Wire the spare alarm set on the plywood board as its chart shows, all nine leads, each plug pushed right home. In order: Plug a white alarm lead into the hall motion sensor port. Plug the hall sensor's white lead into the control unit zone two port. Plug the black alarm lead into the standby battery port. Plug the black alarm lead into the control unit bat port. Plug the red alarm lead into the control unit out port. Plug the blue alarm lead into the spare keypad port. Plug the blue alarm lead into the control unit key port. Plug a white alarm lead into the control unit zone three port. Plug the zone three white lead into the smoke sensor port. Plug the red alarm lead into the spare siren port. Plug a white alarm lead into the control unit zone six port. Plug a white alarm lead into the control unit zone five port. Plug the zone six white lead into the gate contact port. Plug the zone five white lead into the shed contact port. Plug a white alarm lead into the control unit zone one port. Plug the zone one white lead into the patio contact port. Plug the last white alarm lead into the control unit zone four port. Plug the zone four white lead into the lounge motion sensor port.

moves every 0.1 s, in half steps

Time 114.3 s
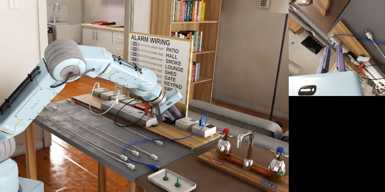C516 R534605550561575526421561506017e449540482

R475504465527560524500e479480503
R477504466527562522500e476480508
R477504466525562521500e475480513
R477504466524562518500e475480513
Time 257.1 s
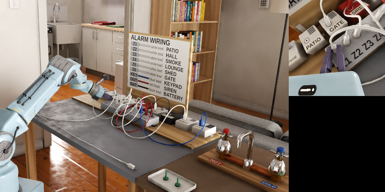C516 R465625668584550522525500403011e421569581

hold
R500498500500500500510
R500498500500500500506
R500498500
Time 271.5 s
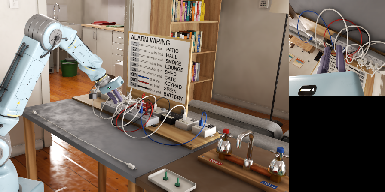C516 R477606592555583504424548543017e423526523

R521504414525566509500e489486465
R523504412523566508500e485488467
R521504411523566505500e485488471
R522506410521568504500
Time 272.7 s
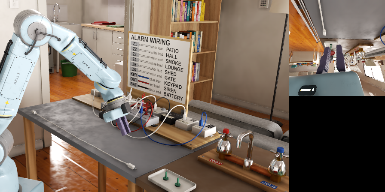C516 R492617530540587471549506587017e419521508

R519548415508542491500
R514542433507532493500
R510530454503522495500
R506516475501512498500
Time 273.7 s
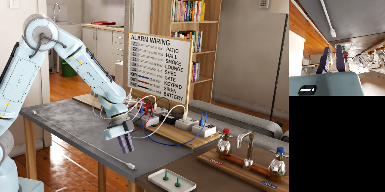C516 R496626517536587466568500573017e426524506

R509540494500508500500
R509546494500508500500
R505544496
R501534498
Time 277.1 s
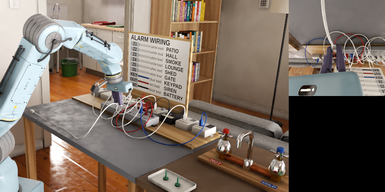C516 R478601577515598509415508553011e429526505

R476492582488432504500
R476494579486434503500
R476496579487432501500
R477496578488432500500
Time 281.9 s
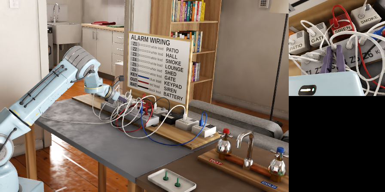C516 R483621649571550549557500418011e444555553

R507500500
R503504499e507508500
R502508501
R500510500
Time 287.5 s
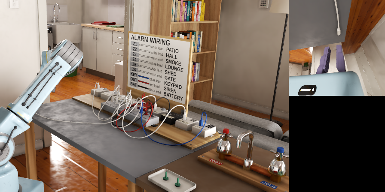C516 R375617641465592519439493421017e431551560

R440560502514520497500
R460542500512512496500
R480524502
hold
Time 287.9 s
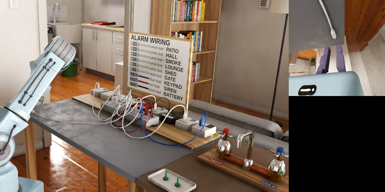C516 R367625641468591528433500426017e424548562

R503502499
hold
R500502500
R498514503500502500500
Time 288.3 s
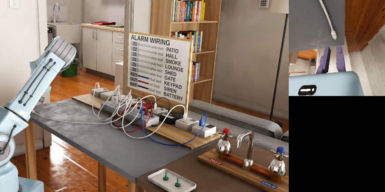C516 R368625641469591528433500426017e425548562

R491528506500504500500
R488540507500504500500
R490546508
R494544506500502500500
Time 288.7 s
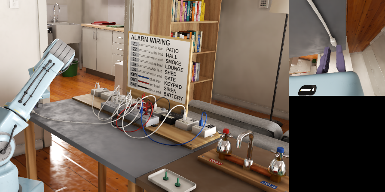C516 R365634643469591529431500427017e422551567

R498534503e500516514
R500524500e504512509
R502516501e501508506
R500506500e499502502
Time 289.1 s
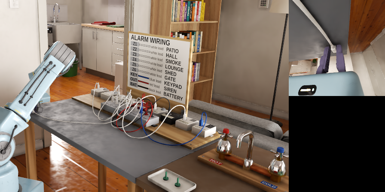C516 R365638643469591529431500428017e423553569

R500506500e499502502
Re499502502
hold
R500506500500500500483
R500504500
R500502500
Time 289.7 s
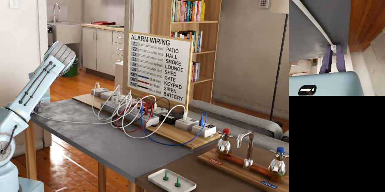C516 R365638643469590530431500428011e423553569

hold
hold
hold
R500480500
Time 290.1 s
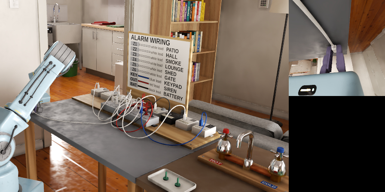C516 R365638643469591529431500428011e422553569

R502456501501498498500
R513436506505492492500
R525430513511486486500
R537424521517480480500
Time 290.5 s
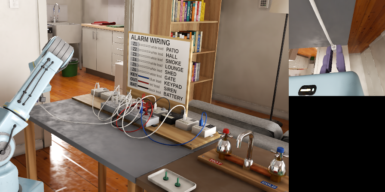C516 R369624645474591533437510423011e422548564

R547424527521474475500
R554428530522468469500e503480476
R561434534525466464500e504484479
R563448535525466461500
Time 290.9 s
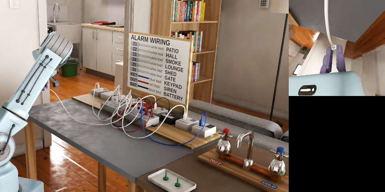C516 R381609652486589544463536415011e422543558

R568460539523466460500
R570470540521464456500
R568478539519466455500
R568482539519468455500
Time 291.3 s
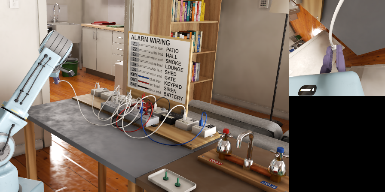C516 R396603660501583556501556417011e423542557

R570488540517468454500
R570492540516468453500
R569492541514468452500
R569494541512470451500
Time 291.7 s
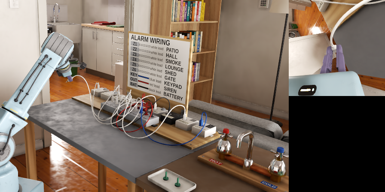C516 R412601669515573566541557428011e424544558

R569496541511474450500e506514513
R569494541509476449500e505516518
R572494543508476446500e502518520
R571496548507476445500
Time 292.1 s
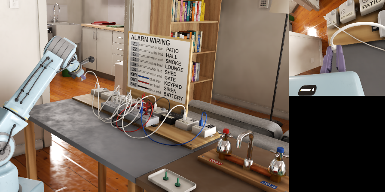C516 R427600679528560575573538443011e425547562

R571496552506478447500
R572498562504480448500
R566498571502484452500
R555500563501488461500
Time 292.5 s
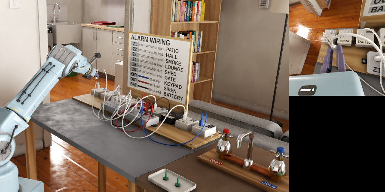C516 R442600693537547580589508455011e424556570

R535500546503492473500
R518498523502496485500
R506500509
hold
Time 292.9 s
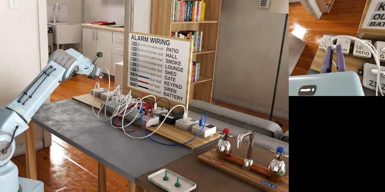C516 R446600697539542582590499457011e423562575

hold
R513502527
R528504553
R530514557
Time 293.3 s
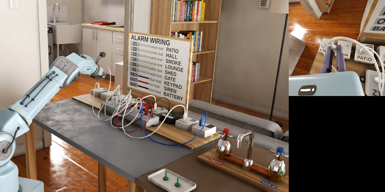C516 R450601705539543581590500457011e423570580

R524514544
R521518537
R518528531
R513548520
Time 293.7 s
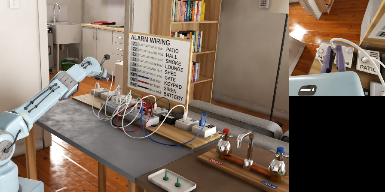C516 R454606712539543582590500457011e420587589

R507562512
R502564504
R500554500
R500538500
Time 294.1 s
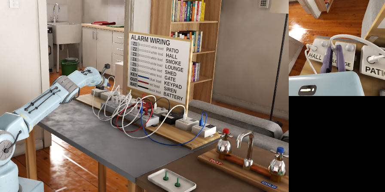C516 R454619713539542582590500457011e421592591

R502524501
R500516500
R500514500e507508497
R500516500
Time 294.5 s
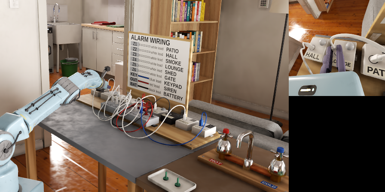C516 R454621713539542582590500457011e421594591

R500520500
R500522500
R499524502
hold
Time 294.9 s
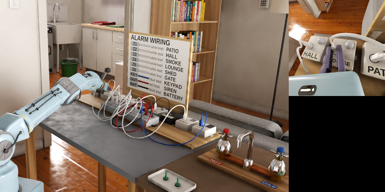C516 R455623712539542582590500457011e422594590

hold
hold
R498518503
R498528503
R498536503
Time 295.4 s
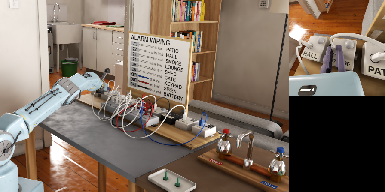C516 R455624712539541582590500457011e422594590

R498542503
hold
hold
R498522503
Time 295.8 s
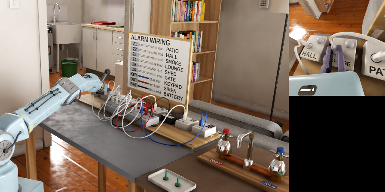C516 R455625712539540583590500457011e422594591

R498512503
R498504503
R499500502
R499498502
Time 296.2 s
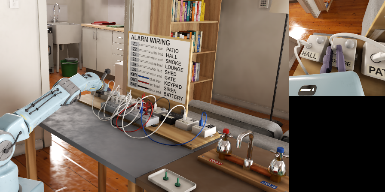C516 R455625713539543582590500457011e422594591

hold
hold
R497498501500500500510
R499498502500500500506
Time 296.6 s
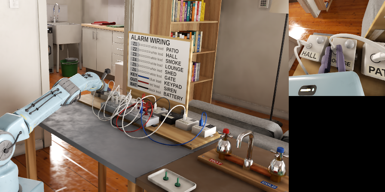C516 R455625713539543581590499457018e422594591

hold
hold
R497500501
R496498495
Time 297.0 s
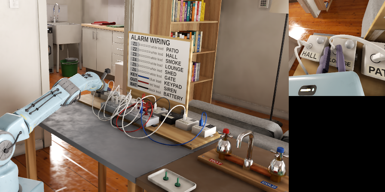C516 R455625713539543581590499457017e422595591

R495494485
R491486477
R488474471
R487458465
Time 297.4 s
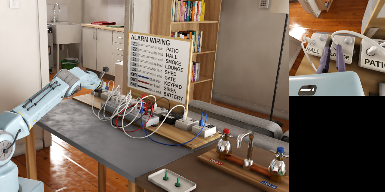C516 R452620707539543582590500457017e423584587

R486442463e509426463
R483428463e506428461
R480420464e500428460
R471414460
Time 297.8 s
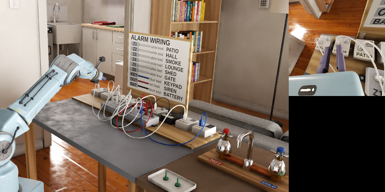C516 R448604699539542582590500457017e424568578

R465416459
R467432462
R472452473
R485476486
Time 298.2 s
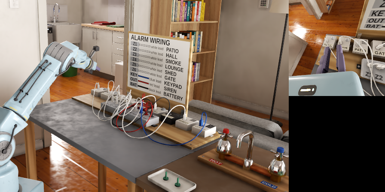C516 R442590692539543582590500457017e421554570

hold
R502500501
hold
hold
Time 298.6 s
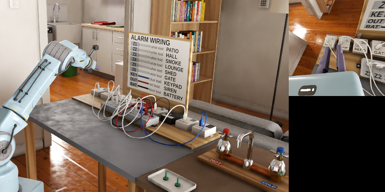C516 R441590692539543582590500457017e421553570

R485488486492500505540
R471472472483500508540
R458456459476500511540
R455456455473500513531
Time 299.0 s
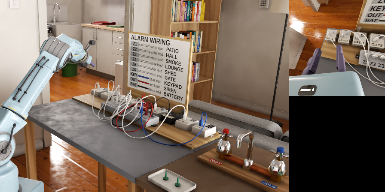C516 R435583685536556575590500457049e419549566

R459458457475500513500
R468468468480500509500
R482486484490500505500
R493496496496500502500
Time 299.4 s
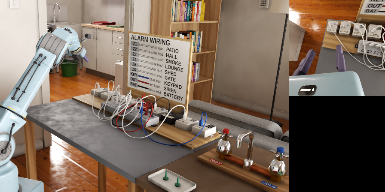C516 R429578680532566568591500458060e417545563

hold
hold
hold
hold
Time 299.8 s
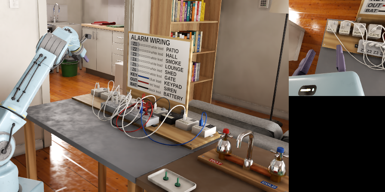C516 R429578680532566568590500457060e417545563

hold
hold
hold
hold
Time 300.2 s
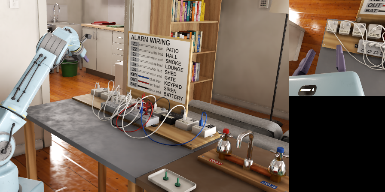C516 R429578680532566568590500457060e417545563

done
